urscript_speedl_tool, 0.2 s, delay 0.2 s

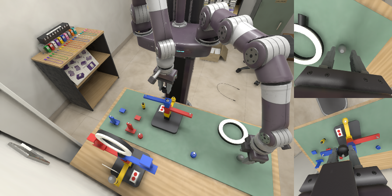R 35 522 466, -1 100 2, 86 1 -51, 33. L 376 704 186, 1 100 -1, -23 0 -97, 44. Base. Camera 765, -8 78 62, 99 11 0

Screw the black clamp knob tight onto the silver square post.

speedl(in_tool([-0.003, 0.007, 0.000, 0.01, 0.01, -0.05]), a=5) # right
rq_move(255) # right
speedl(in_tool([0.000, 0.000, 0.000, 0.00, 0.00, 0.00]), a=5) # left
rq_move(136) # left
set_base([0.000, 0.000, 0.00])
